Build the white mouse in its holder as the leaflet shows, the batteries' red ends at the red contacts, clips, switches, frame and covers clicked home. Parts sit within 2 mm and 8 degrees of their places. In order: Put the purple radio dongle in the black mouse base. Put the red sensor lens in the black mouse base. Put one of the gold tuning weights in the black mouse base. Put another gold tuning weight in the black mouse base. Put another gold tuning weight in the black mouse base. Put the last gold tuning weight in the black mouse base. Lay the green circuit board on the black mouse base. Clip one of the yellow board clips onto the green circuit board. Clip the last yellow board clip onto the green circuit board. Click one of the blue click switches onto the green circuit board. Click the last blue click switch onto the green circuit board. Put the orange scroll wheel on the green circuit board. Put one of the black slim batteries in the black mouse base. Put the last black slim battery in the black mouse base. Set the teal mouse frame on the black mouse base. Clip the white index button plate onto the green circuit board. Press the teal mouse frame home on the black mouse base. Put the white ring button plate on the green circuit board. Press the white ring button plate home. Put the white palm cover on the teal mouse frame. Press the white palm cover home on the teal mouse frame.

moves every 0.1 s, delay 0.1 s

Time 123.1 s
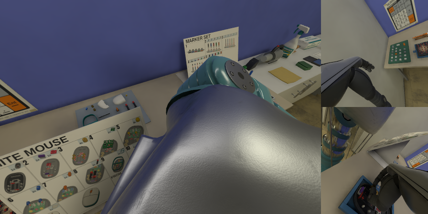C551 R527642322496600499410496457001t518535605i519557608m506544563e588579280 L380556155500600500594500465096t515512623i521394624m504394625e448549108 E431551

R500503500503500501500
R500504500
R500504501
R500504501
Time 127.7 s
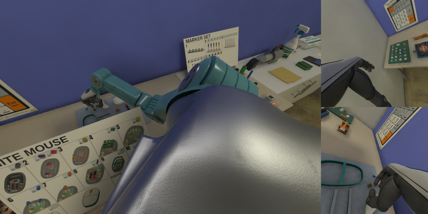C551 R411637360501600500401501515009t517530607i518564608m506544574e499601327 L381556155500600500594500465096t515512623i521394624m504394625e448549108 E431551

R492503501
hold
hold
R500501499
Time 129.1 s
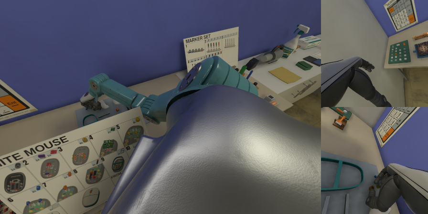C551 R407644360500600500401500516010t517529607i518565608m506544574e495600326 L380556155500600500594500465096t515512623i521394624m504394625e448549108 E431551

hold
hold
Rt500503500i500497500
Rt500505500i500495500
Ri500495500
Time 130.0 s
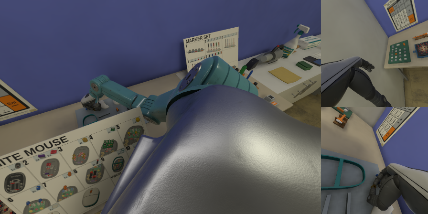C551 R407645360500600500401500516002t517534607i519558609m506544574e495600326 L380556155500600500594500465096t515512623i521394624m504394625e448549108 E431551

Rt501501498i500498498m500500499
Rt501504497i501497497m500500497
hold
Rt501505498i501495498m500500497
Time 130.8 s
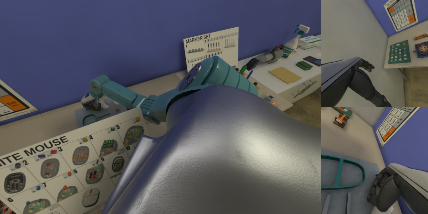C551 R407645360500600500401500516001t518534606i519556608m506544569e495600326 L380556155500600500594500465096t515512623i521394624m504394625e448549108 E431551

R500499500
R500492500m500500497
R500484500
R503479499
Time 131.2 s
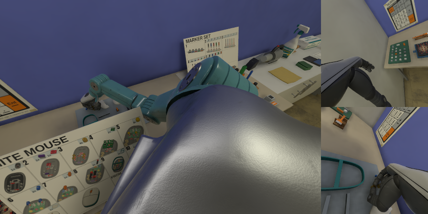C551 R407643360500600500401500516001t517534606i519556608m506544565e495600326 L380556155500600500594500465096t515512623i521394624m504394625e448549108 E431551

R508480498500499500500m500501498
R522485495500497500500
R536490492500495500500
R549492489500493500500e544514498
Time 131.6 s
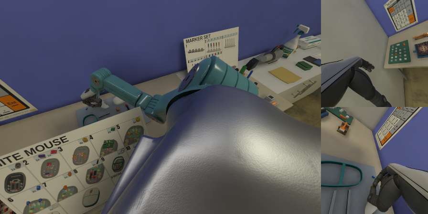C551 R414636359499600501401499513001t517534606i519556608m506545563e500601327 L381556155500600500594500465096t515512623i521394624m504394625e448549108 E431551

R557493487499492500500
R561493485499492500500
R561493485500491500500
R562494486500491500500
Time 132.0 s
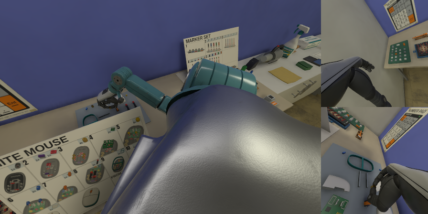C551 R438632353499600501400499502001t517534606i519556608m506545563e521606326 L381556155500600500594500465096t515512623i521394624m504394625e448549108 E431551

R562496486499491500500e557496488
R562497485499491500500e555494482
R562499485499491500500e554490478
R562501486499491500500e552487475
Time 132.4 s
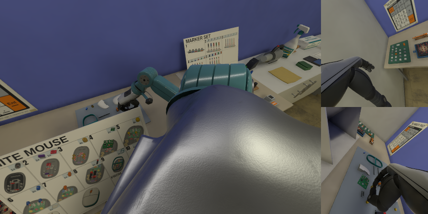C551 R465630347497600501401498489001t517534606i519556608m506545563e546605321 L380556155500600500594500465096t515512623i521394624m504394625e448549108 E431551

R562503486500491500500e549484471
R562505486500492500500e546482467
R562506486499492500500e541480464
R562508486499491500500e536478463
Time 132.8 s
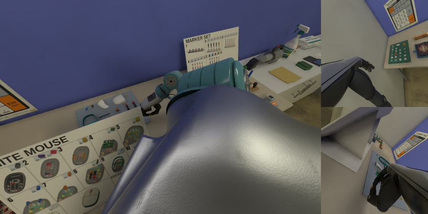C551 R491632341497600501403497477001t517534606i519556608m506545563e568598308 L381556155500600500594500465096t515512623i521394624m504394625e448549108 E431551

R562509486500491500500e531476463
R562510486500492500500e526476465
R560509486499492500500e522476468
R555509488499492499500e517478475
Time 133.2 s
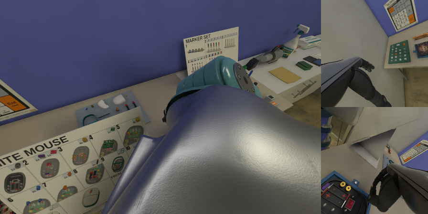C551 R517635335496600500407496464001t517534606i519556608m506545563e581588292 L381556155500600500594500465096t515512623i521394624m504394625e448549108 E431551

R547509490500494499500e511483480
R530512493500496500500
R513514497
R503510499
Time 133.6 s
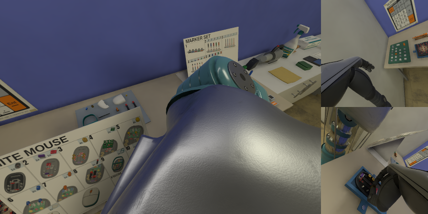C551 R534640331495600499410495457001t517534606i519556608m506545563e586582283 L380556155500600500594500465096t515512623i521394624m504394625e448549108 E431551

hold
R500501500500500499500
R500500500
hold
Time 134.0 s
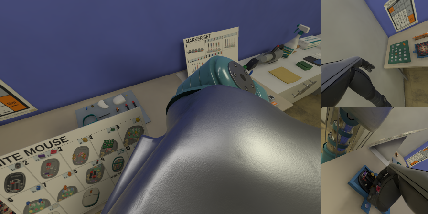C551 R534642331496600499410496457001t517534606i519556608m506545563e586582283 L380556155500600500594500465096t515512623i521394624m504394625e448549108 E431551

hold
Rt502504498
hold
hold
R501501500499500501500
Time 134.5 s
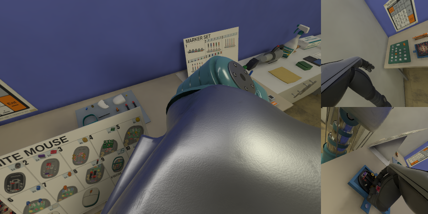C551 R534642331496600499410496457001t518534606i519556608m506545563e586582283 L380556155500600500594500465096t515512623i521394624m504394625e448549108 E431551

R501502500499501502500
R500503501
R500504500
R500504500
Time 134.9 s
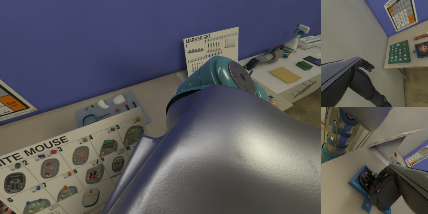C551 R535642331494600498410494458001t519534606i519556608m506545563e586582283 L380556155500600500594500465096t515512623i521394624m504394625e448549108 E431551

R500504500
hold
R500501500
hold
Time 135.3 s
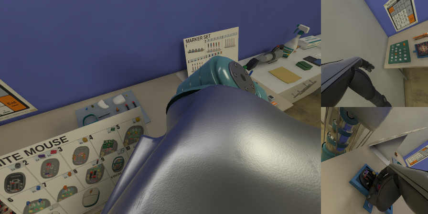C551 R534644331494600498410494458001t519534606i519556608m506545563e585583283 L380556155500600500594500465096t515512623i521394624m504394625e448549108 E431551

hold
Rt500502499i500498499
Rt500500501i500499500
Rt500499500i500501500
Rt500498500i500502500
Rt500497500i500502499
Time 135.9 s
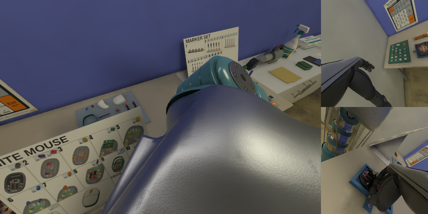C551 R534644331494600498410494458002t519534606i519557608m506545563e585583283 L380556155500600500594500465096t515512623i521394624m504394625e448549108 E431551

Rt500496501i500503500
Rt499495501i499505500m500499504
Rt499495501m500499506
Rt499496500m500500506
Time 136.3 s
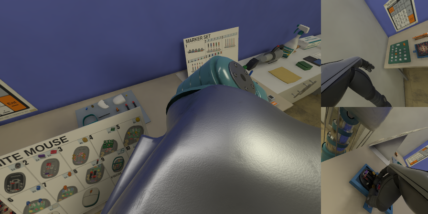C551 R534644331494600498410494458008t519530606i519561608m506545564e585583283 L381556155500600500594500465096t515512623i521394624m504394625e448549108 E431551

Rt499500500m500500506
Rt500503500m500500505
Rt500503500m500499504
Rm500500502
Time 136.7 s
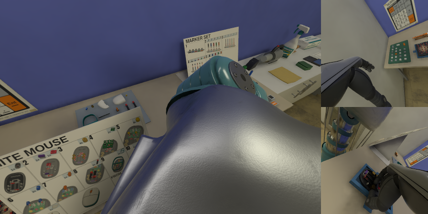C551 R534644331494600498410494458011t517528607i518563608m506544572e585583283 L381556155500600500594500465096t515512623i521394624m504394625e448549108 E431551

Rm500500502
hold
R500497500m500500501
R500491500
R500485500
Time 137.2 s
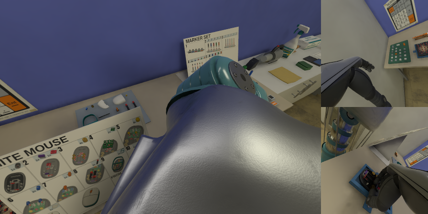C551 R535643331494600498410494458009t518530607i518563608m506543574e585583283 L381556155500600500594500465096t515512623i521394624m504394625e448549108 E431551

R500480500
R500481500
R500485500
R500490500
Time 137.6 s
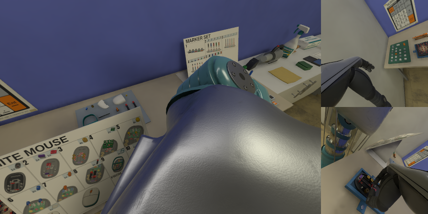C551 R534635331495600498410494458008t518530607i518563608m506543574e587580283 L380556155500600500594500465096t515512623i521394624m504394625e448549108 E431551

hold
hold
hold
R500498500 L500497500
R500491500e504488503 L501490500e499494501
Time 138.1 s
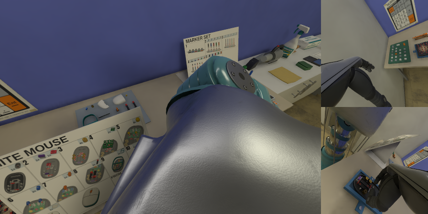C551 R535633331494600498410494458008t518530607i518563608m506543574e588579283 L381556155500600500594500465096t515512623i521394624m504394625e448549108 E431551

R500482500e507478504 L501482500e499487502
R500477500e507474504 L501476500e500479501
R500476500e507474504 L500476500e501475500
R500477500e506476504 L499478500e501476500
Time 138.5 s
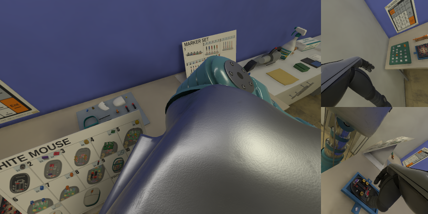C551 R533633332494600498410494458008t518530607i518563608m506543574e588577285 L379555156500600500594500465096t515512623i521394624m504394625e446549109 E431551

R500483500e504480503 L499484500e501483500
R500492500e502486503 L499492500e500493502
R500498500
hold
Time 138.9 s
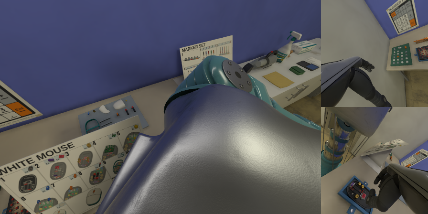C551 R531634333494600498410494458008t518530607i518563608m506543574e588577287 L377556156500600500594500465096t515512623i521394624m504394625e444550110 E431551

hold
hold
hold
L500500500 B498499506
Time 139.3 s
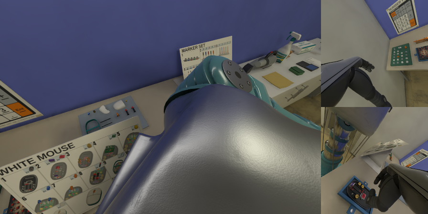C551 R531634333494600498410494458008t518530607i518563608m506543574e588577287 L377556156500600500594500465096t515512623i521394624m504394625e444550110 E431551

B495496520
B491493536
B487490549
B484488558
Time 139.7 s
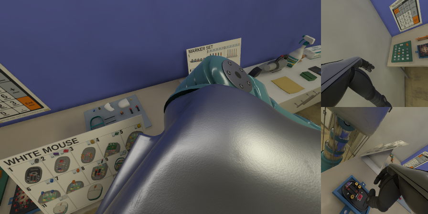C551 R531634333495600498410494458008t518530607i518563608m506543574e589577285 L377557156500600500594500465096t515512623i521394624m504394625e441550111 E431551

B482487564
B482486567
B483487564
B486489557
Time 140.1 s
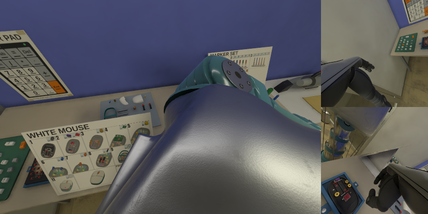C551 R531634333495600498410494458008t518530607i518563608m506543574e589577285 L377556156500600500594500465096t515512623i521394624m504394625e439551112 E431551

B488491546
B491493533
B495496518
hold
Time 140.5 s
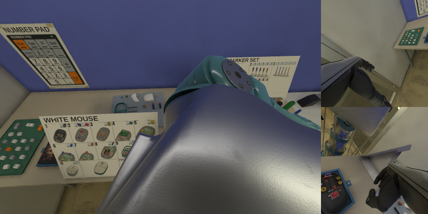C551 R531634333494600498410494458008t518530607i518563608m506543574e588577286 L377556156500600500594500465096t515512623i521394624m504394625e442551110 E431551

hold
hold
hold
hold
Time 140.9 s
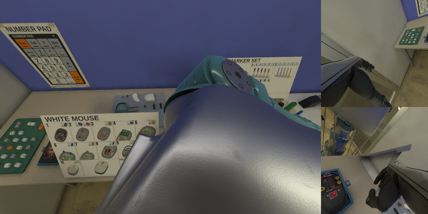C551 R531634333494600498410494458008t518530607i518563608m506543574e589577287 L377557156500600500594500465096t515512623i521394624m504394625e444550110 E431551

R492501507500503500500t500499500i500502500e493512503
R482503514500506500500e487522508
R470505523500510499500e484525517
R462506530500513499500e482523526
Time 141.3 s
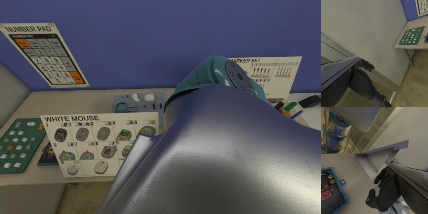C551 R526635337495600499407494463010t518529607i518565608m506543574e586581288 L377556156500600500594500465096t515512623i521394624m504394625e444550110 E431551

R456506535500515499500e480522531
R454507537501515499500e476522533
R452507537501516499500e476516536
R452508537500516500500e474514536
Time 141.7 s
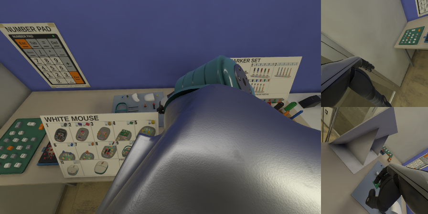C551 R507638351496600500401496484010t518529607i518565608m506543574e577591301 L377556156500600500594500465096t515512623i521394624m504394625e444550110 E431551

R453509538501516500500e469515533
R453509538501517499500e464516530
R452509538501517499500e460515528
R452510537500516500500
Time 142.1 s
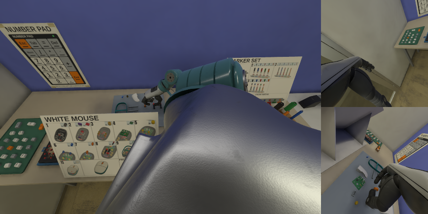C551 R486642368498600500400498509010t518529607i518565608m506543574e563597316 L377556156500600500594500465096t515512623i521394624m504394625e444550110 E431551

R452511537500516500500
R453512538501516499500
R453513537501516499500
R453513537501516500500
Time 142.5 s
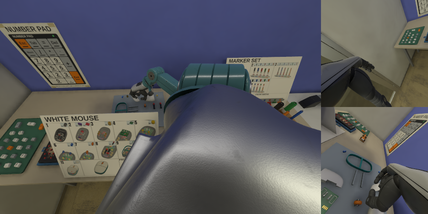C551 R466646384499600500405499532010t518529607i518565608m506543574e544601328 L377556156500600500594500465096t515512623i521394624m504394625e444550110 E431551

R456512534500515500500
R462511530500513499500
R471508522501510499500
R480506514501507500500
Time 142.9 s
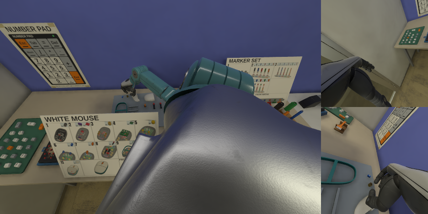C551 R448651398500600499414501551010t518529607i518565608m506543574e521600335 L377556156500600500594500465096t515512623i521394624m504394625e444550110 E431551

R490504507
hold
hold
hold
hold
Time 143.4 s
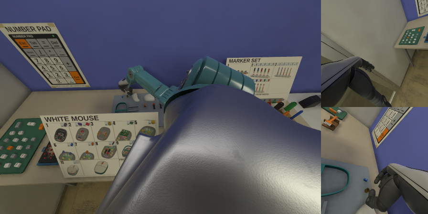C551 R445652400500600500416500554010t518529607i518565608m506543574e514598336 L377556156500600500594500465096t515512623i521394624m504394625e444550110 E431551

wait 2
R500506500
R500512499
R500513499
R500512500
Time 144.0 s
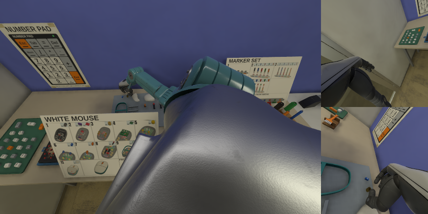C551 R445655400500600500416500554010t518529607i518565608m506543574e513599336 L377556156500600500594500465096t515512623i521394624m504394625e444550110 E431551

R500510500
R500509500
R500506501
hold
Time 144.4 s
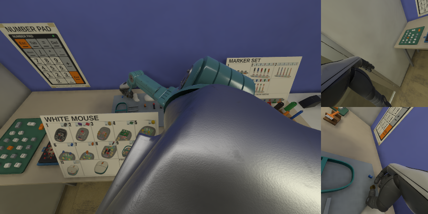C551 R445659400500600500416500554010t518529607i518565608m506543574e512599336 L377556156500600500594500465096t515512623i521394624m504394625e444550110 E431551

hold
hold
Rt500505500i500494500
hold
Ri501494500
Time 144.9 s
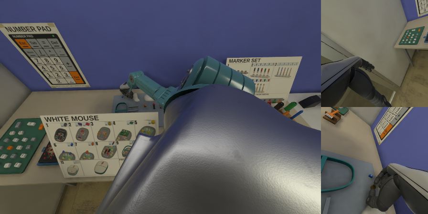C551 R445660400500600500416500554007t518531607i518563608m506543574e512599336 L377556156500600500594500465096t515512623i521394624m504394625e444550110 E431551

Ri501494500
Ri501494500
Rt500499500i500499499
Rt500500499i500499498m500500499
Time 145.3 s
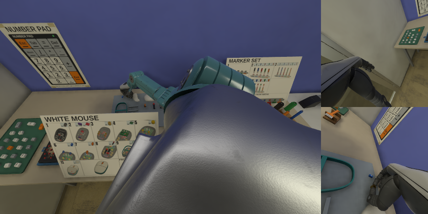C551 R445660400500600500416500554002t517533607i519557609m506543574e512599336 L377556156500600500594500465096t515512623i521394624m504394625e444550110 E431551

Rt501503497i501497497m500500497
hold
Rt501504498i501495498m500500497
Rm500500497
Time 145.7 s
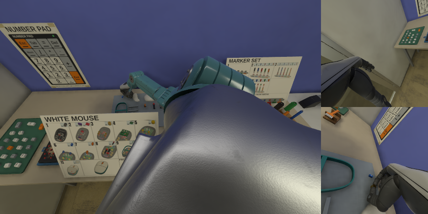C551 R445660400500600500416500554001t518534605i519557607m506543572e512599336 L377556156500600500594500465096t515512623i521394624m504394625e444550110 E431551

Rm500500497
Rt500504499m500500497
R500495500m500500497
R500487500
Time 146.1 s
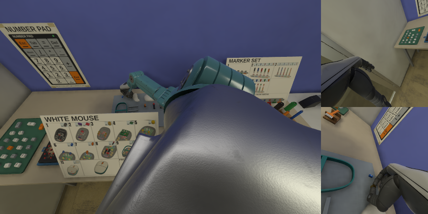C551 R445660400500600500416500554000t518534606i519556608m506544568e512599336 L377556156500600500594500465096t515512623i521394624m504394625e444550110 E431551

R502482499m500500497
R504480497e508503497
R510483491500498500500m500500497
R520488482500496500500
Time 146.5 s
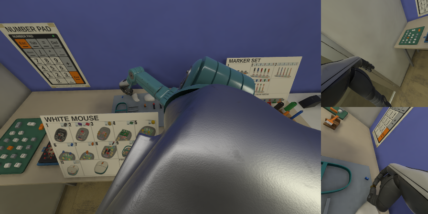C551 R446652399500600500416500554000t518534606i519556608m506544565e515599335 L377556156500600500594500465096t515512623i521394624m504394625e444550110 E431551

R532491473500495500500
R541492466500494500500m500501499
R545493461500493500500
R546493460500492500500
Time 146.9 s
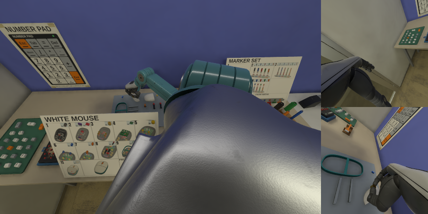C551 R460648387500600501412499547001t518534606i519556608m506544563e531603329 L377556156500600500594500465096t515512623i521394624m504394625e444550110 E431551

R547494460499492500500
R547495460499492501500e549495467
R547496460499492501500e546492463
R547497460500492500500
